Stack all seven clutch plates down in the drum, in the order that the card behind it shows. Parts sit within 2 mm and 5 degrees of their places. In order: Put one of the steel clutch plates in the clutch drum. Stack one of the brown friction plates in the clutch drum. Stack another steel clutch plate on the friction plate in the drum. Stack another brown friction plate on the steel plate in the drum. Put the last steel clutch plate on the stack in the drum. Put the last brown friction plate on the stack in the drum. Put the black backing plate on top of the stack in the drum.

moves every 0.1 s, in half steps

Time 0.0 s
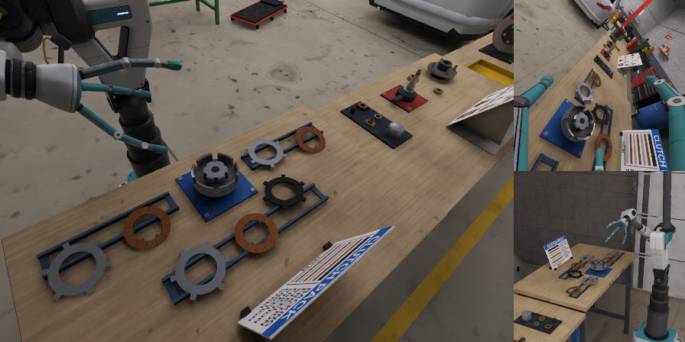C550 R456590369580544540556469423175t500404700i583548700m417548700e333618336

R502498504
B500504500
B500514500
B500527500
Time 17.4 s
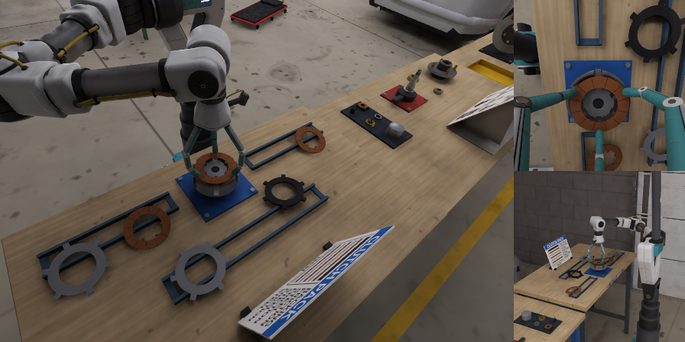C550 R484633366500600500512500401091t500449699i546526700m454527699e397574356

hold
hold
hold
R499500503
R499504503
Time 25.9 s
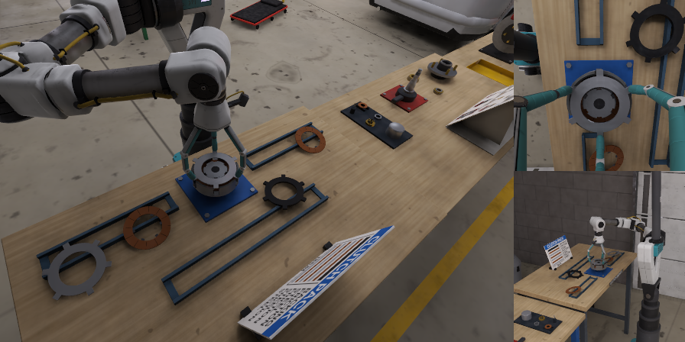C550 R484633366500600500512500401114t500439699i555533700m445534699e397575356

hold
hold
hold
R501498502500498500500
R499502503
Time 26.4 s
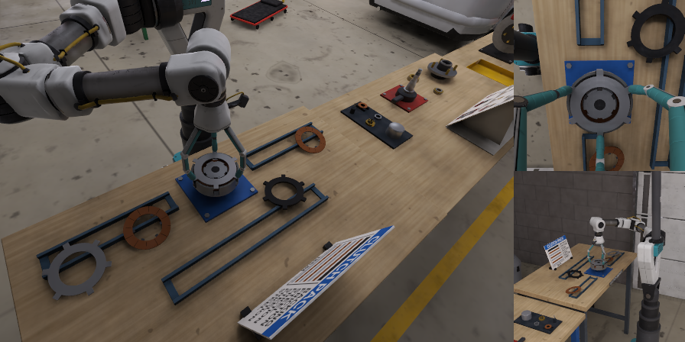C550 R484633366500600500512500401114t500439699i555533700m445534699e397575356

R500506504
R500508504
R502512504
R501516502
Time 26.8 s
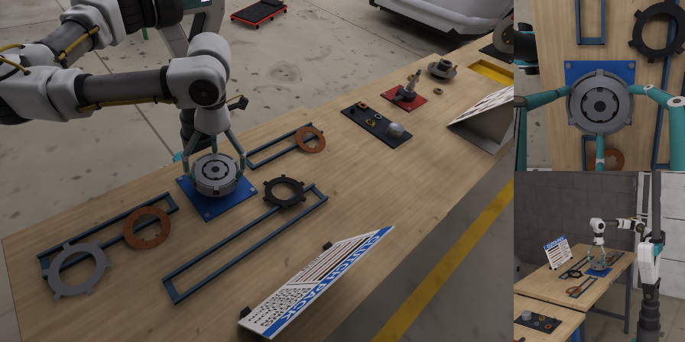C550 R484636366500600500512500401114t500439699i555533700m445534699e397576356

R501520502
R499520503
R500516504
R500510504
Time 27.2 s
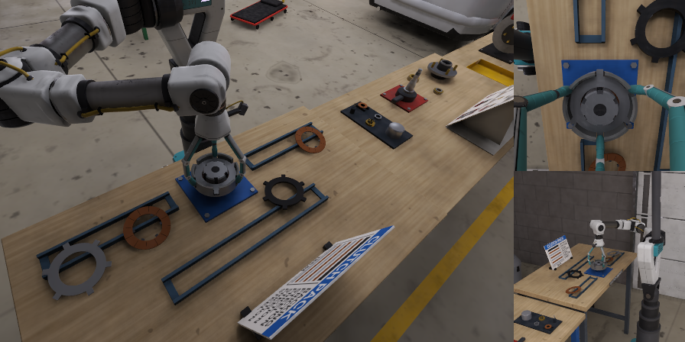C550 R484639366500600501512501401114t500439699i555533700m445534699e396578356

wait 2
R501498502i472483498
R501496502t500515500i480488500m522485500
Rt500501501i495496501m506495501
Rt500491500i505502500m495501500
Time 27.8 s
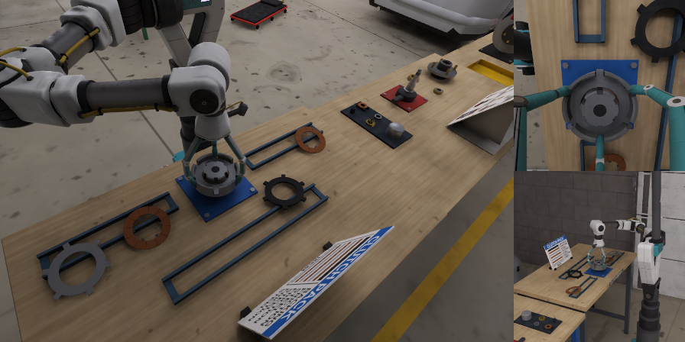C550 R484639366500600500512500401114t500438699i555532700m445533700e396578356

Rt500490500i507504500m493503500
Ri508505499m492504500
Ri503502499m497502500
hold
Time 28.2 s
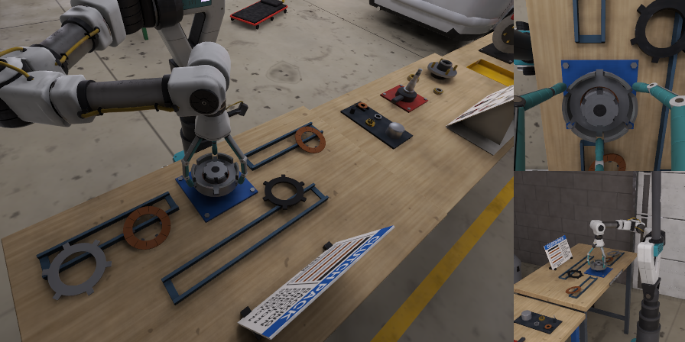C550 R484639366500600500513500401131t500429699i563536699m438536700e396578356

R499484503m501499500
R499458503
R486440487500502500500t500506500i495497500m504498500
R461436459502506504500t500511500i490494500m509495500
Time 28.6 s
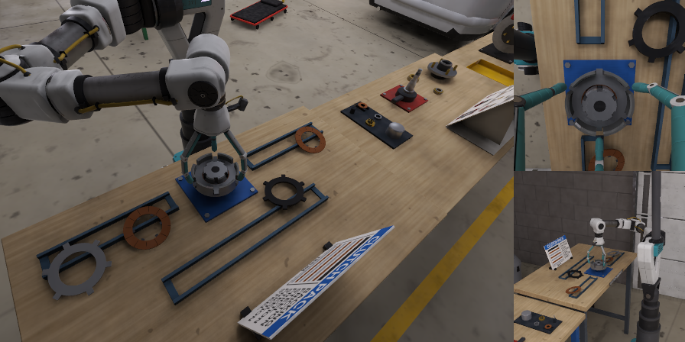C550 R483634366500600500512500401127t500430699i561535699m439535700e396576356

R434452433505510506500t500512500i489494500m510494500
R415470413509512509500t500503500i496498500m503498500
R410486407510514511500t500510500i487493500m512493500
R408494404511516512500t500501500i498499500m501500500e446494517
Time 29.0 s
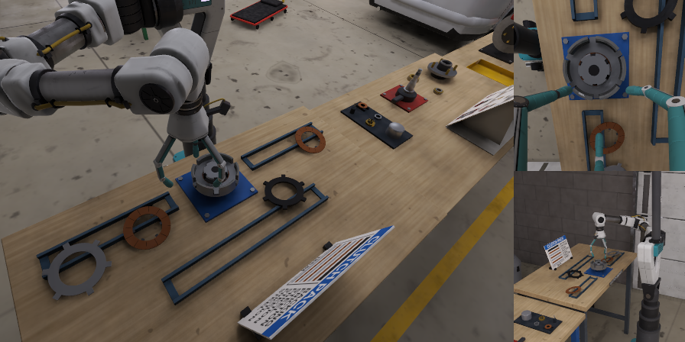C550 R470628353496600505506505400103t500442700i549528699m449529700e387574358

R408502404511518512500t500510500i489494500m511494500e454494515
R409512405511518512500t500497500i505503500m497502500
R414532412511518512500
R426556421508516512500t500495500
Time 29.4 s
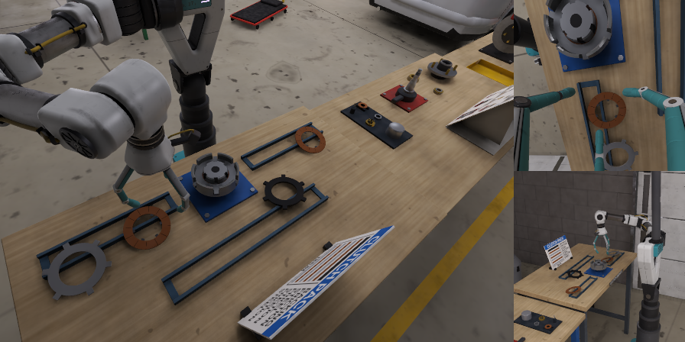C550 R455630336491599513495513401099t500444700i548528699m452528700e380574361

R443572442507512510500i502501500
R467572465504508507500
R486556485
R496530497
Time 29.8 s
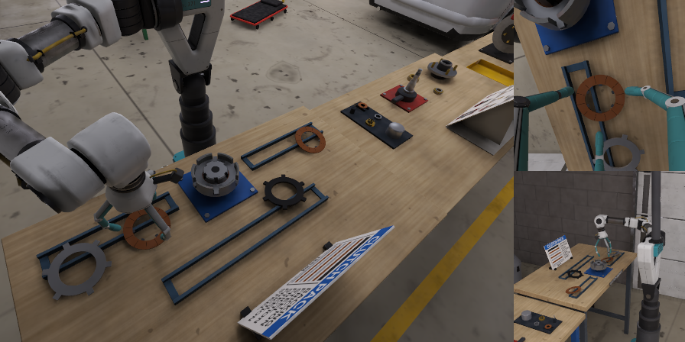C550 R447642329487598518488516402102t500443700i550529699m451529700e379577361

hold
R500500504
hold
hold
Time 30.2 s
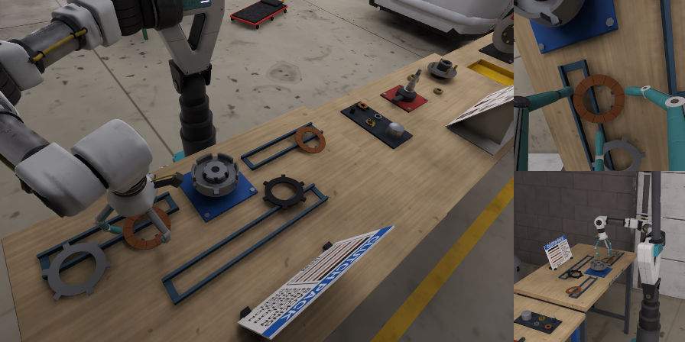C550 R447644329487598517488516402102t500443700i550529699m451529700e379578361

R500508504
R499518507500502500500
R498526510
R498530510
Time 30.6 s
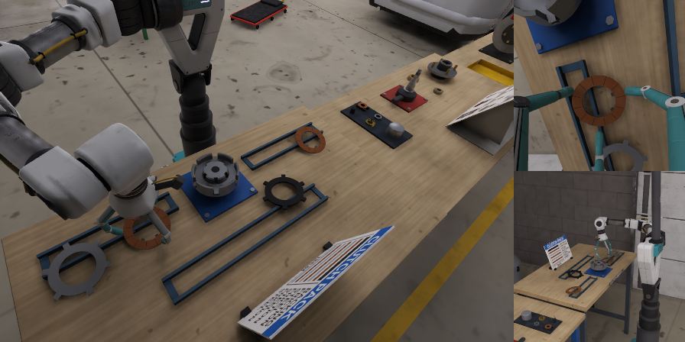C550 R446647329487598517487516402102t500443700i550529699m451529700e379579361

R497524508
R499518507
hold
hold
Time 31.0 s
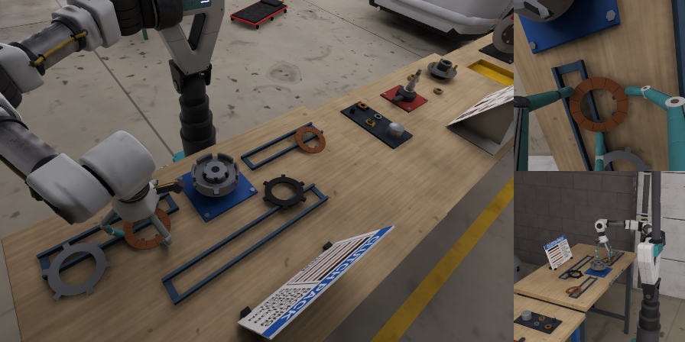C550 R446650330487598517487516402102t500442700i550529699m450529700e378580362

hold
Rt500503500i497498500m502498500
Rt500505500i496497500m504497500
Rt500500499i495497500
Rt500499500i500499500m504497500
hold
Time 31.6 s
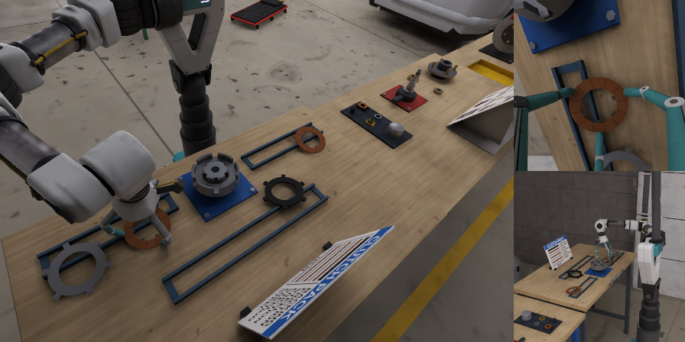C550 R446650330487598517487515402100t500443699i547527699m451528699e378580362

R500500504m504497500
Rm505497500
R500500504
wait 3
Rt500508500i490494500m510494500
Ri489494500
Rt500509500i489494500m510494500
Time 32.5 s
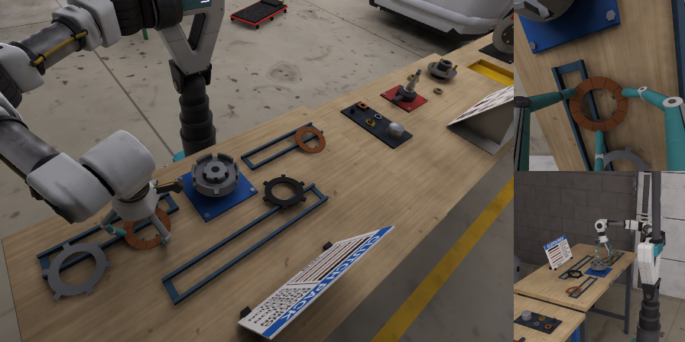C550 R446650330487598517487515402093t500447699i545525699m454527699e378580362

Rt500506500i490495500m511494500
Rt500507499i489494499m513493499
Rt500508499i487493499m514492499
Rt500509500i485492499m516491499
Rt500510499i484491498m518490498
R500490504t500511499i482490498m519489498
R500468504t500513499i481489498m521488498
R506436512499496498500t500514499i479489497m522487497
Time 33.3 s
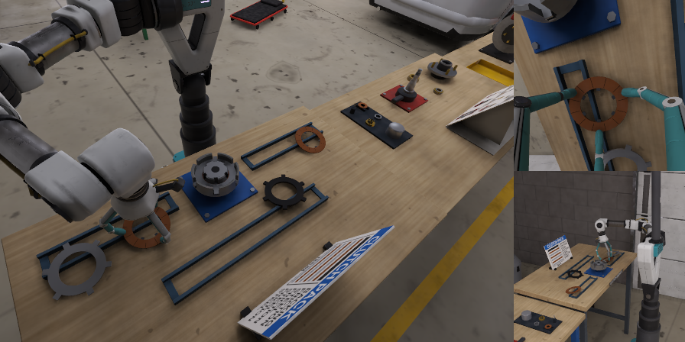C550 R446648330487598517487516402092t500448699i545525699m454526699e378580362

R518400522495492496500t500515499i478488497m524487497
R537390542492488493500t500517499i476487497m525486497
R559400562491486491500t500518498i474486496m527485496e513468495
R578428581490484489500t500519498i473485496m528484496e519476493
